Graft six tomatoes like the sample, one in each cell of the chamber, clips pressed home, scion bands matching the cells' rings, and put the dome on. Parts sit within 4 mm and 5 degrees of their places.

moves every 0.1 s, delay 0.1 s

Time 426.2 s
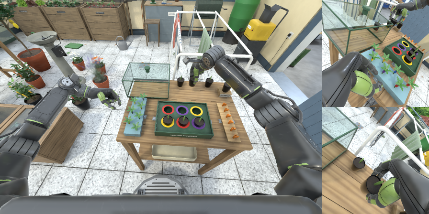C552 R547613383502600501498499600042t515517624i524575625m506574625r490540558l479540553e592582298 L444621341564553445442486419010t515471624i516436625m506457575r490460566l479461560e390596274 E500552

R464487461r500501499l500501499e498500501
R464487461499500501500
R464487461
R464488460r499501499l500501499
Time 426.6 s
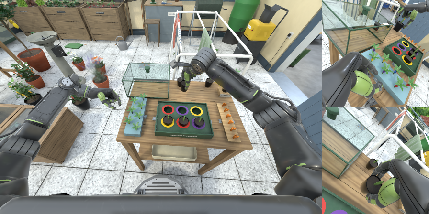C552 R532608367501600501499499600042t515517624i524575625m506574625r490541557l478541552e592583298 L444622341564553445442486419010t515471624i516436625m506457575r490460566l479461560e390596274 E500552

R465489461499500500500
R465492462
R467499464
R476519473
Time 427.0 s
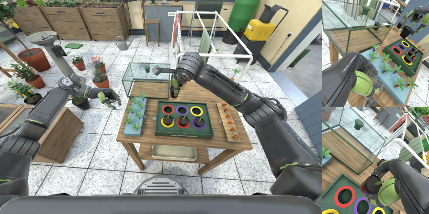C552 R517604351501600501499499600042t515517624i524575625m506574625r490542556l478542551e585585301 L444622341565553445442486419010t515471624i516436625m506457575r490460566l479461560e390596274 E500552

R487536485
R497536494e502516492
R501526498e504509494
R502513499
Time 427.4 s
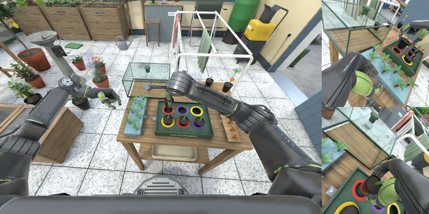C552 R512617345501600501498499600042t515517624i524575625m506574625r490542556l478542551e582591299 L445621341564553445442486419010t515471624i516436625m506457575r490460566l479461560e391596274 E500552

R501504499
hold
hold
R500506499
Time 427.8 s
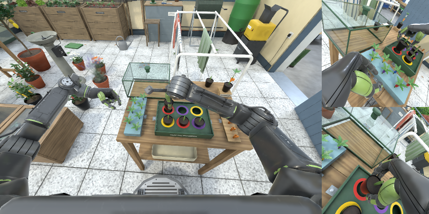C552 R512620345501600501498499600042t515517624i524575625m506574625r490542556l478542551e583593298 L444621341565553445442486419010t515471624i516436625m506457575r490460566l479461560e390596274 E500552

R500515499
R501520498
R501519499
R501516499
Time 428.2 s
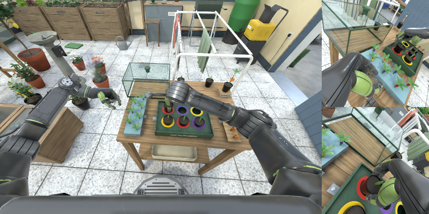C552 R511626345501600500498500600042t515517624i524575625m506574625r490542556l478542551e583595297 L444621341565553445443486419010t515471624i516436625m506457575r490460566l479461560e390596274 E500552

R501511499
R501505499
hold
R501499499
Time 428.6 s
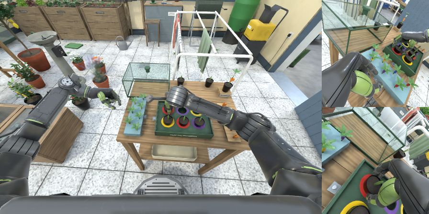C552 R511631345501600500498500600042t515517624i524575625m506574625r490542556l478542551e583598295 L444621341565553445442486419010t515471624i516436625m506457575r490460566l479461560e390596274 E500552

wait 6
Rt500506499i499497500m500497500
Rt499500500i500499500m500499500
Rt500498500i500502500m500502500
Rt500496500i500504500m500504500
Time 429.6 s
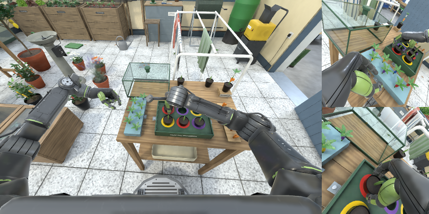C552 R512631345501600500498500600043t515517624i524575625m506575626r490542556l478542551e583598295 L444621341565553445442486419010t515471624i516436625m506457575r490460566l479461560e390596274 E500552

Rt500493500i500509500m500510500r500499502l500499501
Rm500508500r501497503l501498505
Rt500496500i500505500r500499506l500499503
Rl501499506
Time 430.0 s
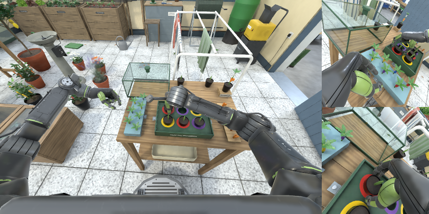C552 R512631345501600500498500600057t514510625i524582625m506583626r490541558l478541552e583598295 L444621341565553445442486419010t515471624i516436625m506457575r490460566l479461560e390596274 E500552

R501493499t501500500r500500503
R502482499r500500502l501499504
R501469499r500500502
R501461499r500500502
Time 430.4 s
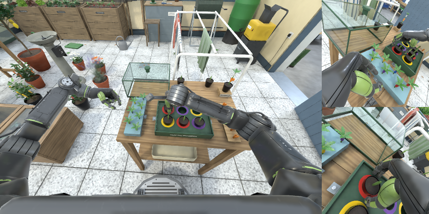C552 R512627345501600501498499600060t515509624i524584625m506584625r490540563l479540558e583597296 L444621341565553445442486419010t515471624i516436625m506457575r490460566l479461560e390596274 E500552

R501456501r500500502e495477514
R502455503r500500502l500500501
R507461513
R513472528499500500500
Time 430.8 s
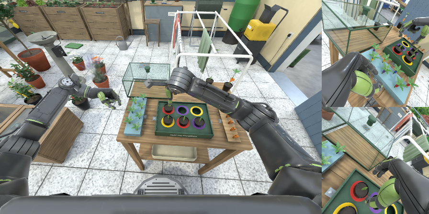C552 R512610346501600501498499600060t515509624i524584625m506584625r490540565l479539559e582588301 L444622341565553445442486419010t515471624i516436625m506457575r490460566l479461560e390596274 E500552

R518485541
R520495547
R521500548
R521501549
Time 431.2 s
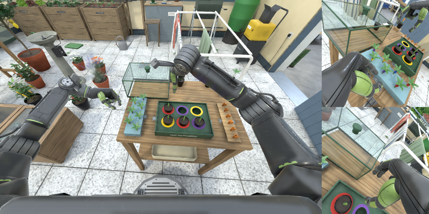C552 R518603362501600499498501600060t515509624i524584625m506584625r490540566l479539560e582582304 L444622341565553445443486419010t515471624i516436625m506457575r490460566l479461560e390596274 E500552

R520502549
R520501549
R520502549e484484509
R520503549
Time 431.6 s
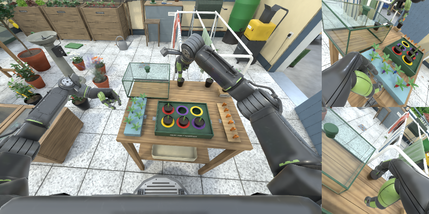C552 R527603383501600499498501600060t515509624i524584625m506584625r490540566l479539560e578578306 L444622341565553445442486419010t515471624i516436625m506457575r490460566l479461560e390596274 E500552

R519511544
R515525536
R510533523
R505530509
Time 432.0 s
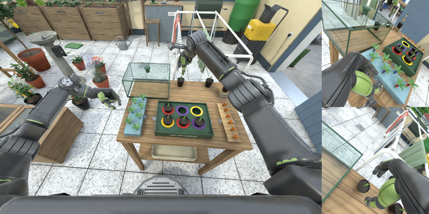C552 R534609402501600498498502600060t515509624i524584625m506584625r490540566l479539560e568572310 L444622341564553445442486419010t515471624i516436625m506457575r490460566l479461560e390596273 E500552

R502520501
R502509498
hold
hold
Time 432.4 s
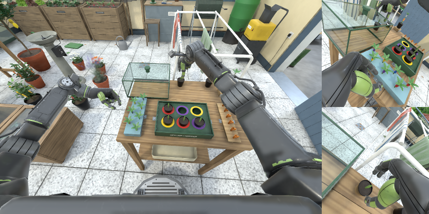C552 R535618405501600499498501600060t515509624i524584625m506584625r490540566l479539560e565574310 L444621341564553445442486419010t515471624i516436625m506457575r490460566l479461560e390596273 E500552

hold
R501508499t500498500i500502500m500502500
R501516500
R501521499
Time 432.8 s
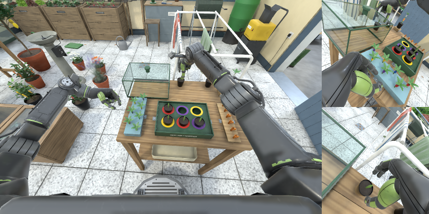C552 R535621405501600499498501600061t515509624i524585625m506585625r490540566l479539560e565575309 L444622341565553445442486419010t515471624i516436625m506457575r490460566l479461560e390596273 E500552

R501522498501500500500
R501520498
R501516498
R501509498
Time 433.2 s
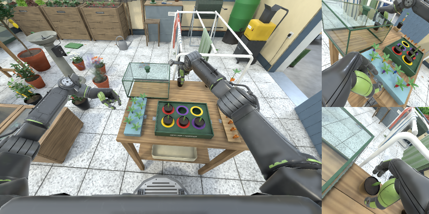C552 R535630405501600500498500600063t515508624i524586625m506586625r490540566l479539560e563579309 L444621341564553445442486419010t515471624i516436625m506457575r490460566l479461560e390596273 E500552

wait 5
R501498498
hold
R501498498
hold
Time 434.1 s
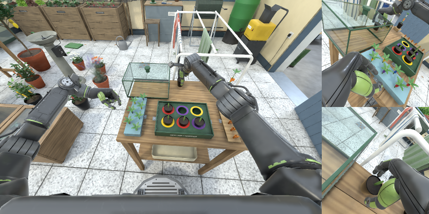C552 R535631405501600500498500600063t515508624i524586625m506586625r490540566l479539560e562580308 L444622341565553445442486419010t515471624i516436625m506457575r490460566l479461560e390596273 E500552

hold
Rt500505500i500495500m500495500
hold
Ri500495500m500495500
Rt500504500i500495500m500495500
Rt500504500i500495500m500495500
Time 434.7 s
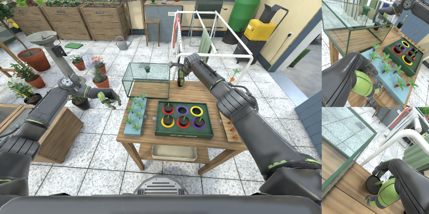C552 R535631405501600500498500600054t515512624i524581625m506581625r490540566l479539560e562580308 L444621341565553445442486419010t515471624i516436625m506457575r490460566l479461560e390596273 E500552

Rt500504500i500495500m500495500
Rt500504500i500495500m500495500
Rt500504500i500495500m500495500
Rt500499500i499500500m500495500
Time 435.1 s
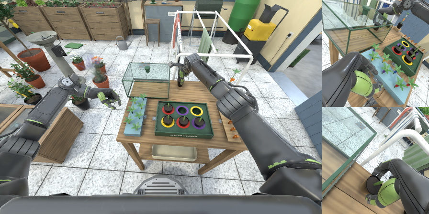C552 R535631405501600500498500600045t515516625i524576625m506576626r490540566l479539560e562580308 L444622341565553445442486419010t515471624i516436625m506457575r490460566l479461560e390596273 E500552

Rt500504499i499499499m500499499l500500499
Rt500509499i499498500m500498499r500500498l500500498
Rt501514498i500495499m500497498r500500497l501500497
R501492497t501512499m500495499
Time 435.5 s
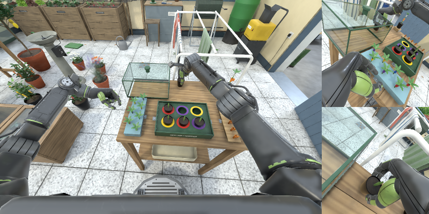C552 R535631405501600500498500600044t515516624i523575625m506575625r490540565l478539559e562580308 L444622341565553445442486419010t515471624i516436625m506457575r490460566l479461560e390596273 E500552

R501481495t501512498i500493499m500493498r500500497l501501497
R500475487r500500497
R499479473l500500498e530506494
R499486462r500500497l500500498e536511489
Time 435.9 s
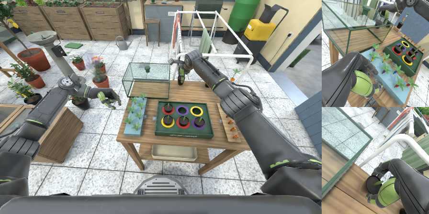C552 R535625403501600500498500600042t515517624i524574625m506574625r490540562l479540556e567580308 L444622341565553445442486419010t515471624i516436625m506457575r490460566l479461560e390596273 E500552

R499490453e537512486
R498491448
R497492445m500494499r500501498l500501498
R497493444
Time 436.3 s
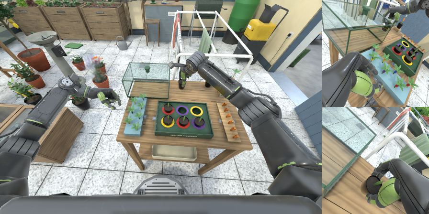C552 R534620385501600501498499600042t515517624i524574625m506574625r490540559l479540554e583585301 L444621341565553445442486419010t515471624i516436625m506457575r490460566l479461560e390596273 E500552

R497493444
R497493444r500501499l500501498
R497493445e517504487
R497495447e516503488
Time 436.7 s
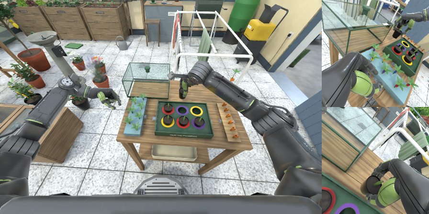C552 R532617361501600501498499600042t515517624i524574625m506574625r490541557l478541552e594590294 L444621341565553445442486419010t515471624i516436625m506457575r490460566l479461560e390596274 E500552

R498501460r499501499
R499509476
R500508489
R500503496
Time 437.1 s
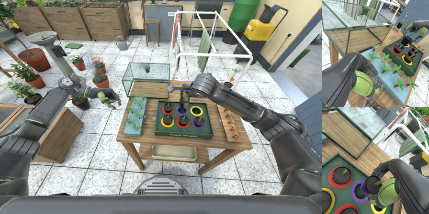C552 R531618345501600501499499600042t515517624i524574625m506574625r490542556l478542551e599592290 L444621341564553445442486419010t515471624i516436625m506457575r490460566l479461560e390596274 E500552

R500500499499500500500
hold
hold
R500506499
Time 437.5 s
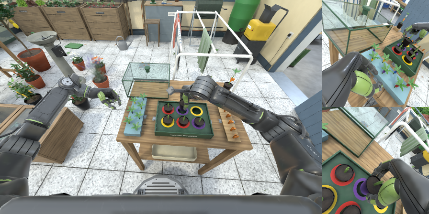C552 R531619344501600500498500600042t515517624i524574625m506574625r490542556l478542551e599592289 L444621341564553445442486419010t515471624i516436625m506457575r490460566l479461560e390596274 E500552

R500514499
R500520499
R501520499
R501517499
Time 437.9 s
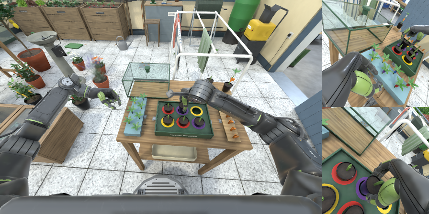C552 R531625344501600500498500600042t515517624i524574625m506574625r490542556l478542551e599594288 L444621341564553445442486419010t515471624i516436625m506457575r490460566l479461560e390596274 E500552

R501512499
R501506499
hold
hold
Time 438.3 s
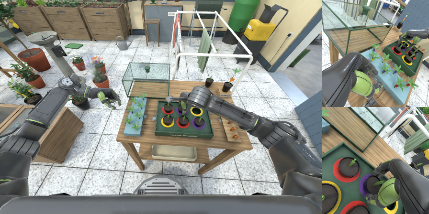C552 R531630344501600500498500600042t515517624i524574625m506574625r490542556l478542551e599597286 L444621341564553445442486419010t515471624i516436625m506457575r490460566l479461560e390596274 E500552

hold
hold
R500500499
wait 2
R500501500t501510499i499495499m500495499r500501500
Rt501504500i500498500m500498500
R501500499t500499500i500501500m500501500r500499500
Rt500497500i500503500m500503500r500499500
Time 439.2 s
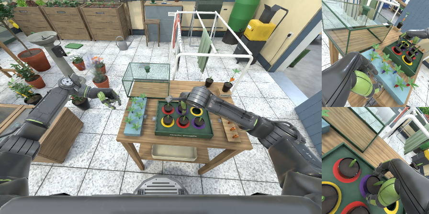C552 R531630344501600500498500600043t515516624i524574625m506574625r490543556l478542551e599597286 L444621341564553445442486419010t515471624i516436625m506457575r490460566l479461560e390596274 E500552

Rt500495500i500505500m500505500
Rt500492500i500509500m500510500r500499502l500499501
Rt500495500m500508500r500499506l501498505
Rt500498500m500505500r500499506l500498504
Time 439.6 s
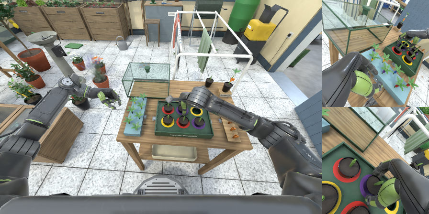C552 R531631344501600500498500600053t515512624i524579625m506579626r490542557l478542551e599597286 L444621341564553445442486419010t515471624i516436625m506457575r490460566l479461560e390596274 E500552

R500498499i500501500m500501500l501498506
R501490500r500500502
R503481502r500500502l501500504
R513480514r500500502l500500502
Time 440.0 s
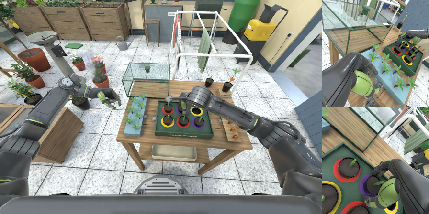C552 R531629344501600500498500600060t515509624i524584625m506584626r490541563l479539557e599597286 L444621341564553445442486419010t515471624i516436625m506457575r490460566l479461560e390596274 E500552

R525485527r500500502
R533491534r500500502l500500501
R534494536e509486501
R534495536
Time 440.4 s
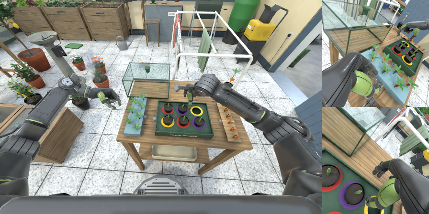C552 R539623354501600500498500600060t515509624i524584625m506584626r490540565l478539559e602592287 L444621341565553445443486419010t515471624i516436625m506457575r490460566l479461560e390596274 E500552

R533494537
R533495536
R533495536
R533495536
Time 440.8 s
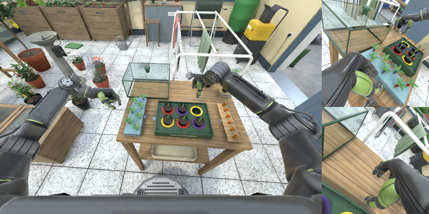C552 R554622370501600499498501600059t515509624i524584625m506584626r490540566l478539560e603587289 L444621341564553445442486419010t515471624i516436625m506457575r490460566l479461560e390596274 E500552

R533495536
R533495536
R533495536
R532495536
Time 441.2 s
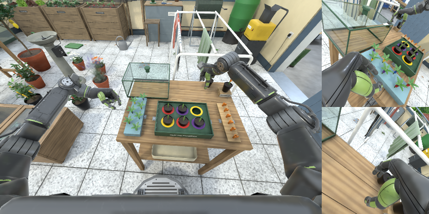C552 R568620386501600499498501600059t515509624i524584625m506584626r490540566l478539560e600583293 L444621341564553445443486419010t515471624i516436625m506457575r490460566l479461560e390596274 E500552

R530495534
R524496527
R517497518
R509498509
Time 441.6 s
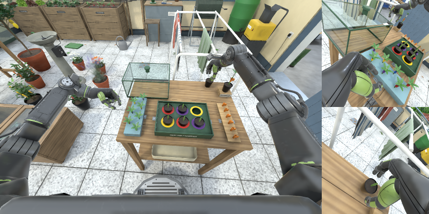C552 R581619400501600499498501600059t515509624i524584625m506584626r490540566l478539560e590576301 L444621341564553445443486419010t515471624i516436625m506457575r490460566l479461560e390596273 E500552

hold
hold
hold
hold
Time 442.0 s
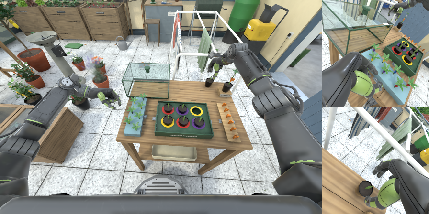C552 R583618403501600499498501600059t515509624i524584625m506584626r490540566l478539560e587574303 L444621341564553445442486419010t515471624i516436625m506457575r490460566l479461560e390596273 E500552

hold
hold
R499498498
hold
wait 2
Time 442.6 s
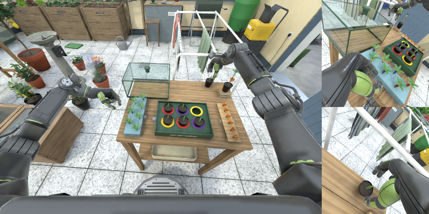C552 R583618403501600499498501600059t515509624i524584625m506584626r490540566l478539560e588574303 L444621341564553445442486419010t515471624i516436625m506457575r490460566l479461560e390596273 E500552

R502507498t500498500i500503500m500502500
R503516497
R502522497
R501522498
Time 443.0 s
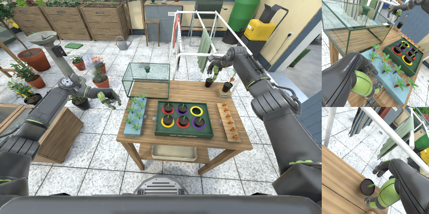C552 R583623403501600499498501600063t515508624i524586625m506586625r490540566l478539560e587576303 L444621341564553445442486419010t515471624i516436625m506457575r490460566l479461560e390596273 E500552

R500520498
R500515499
R500508498
R500502498
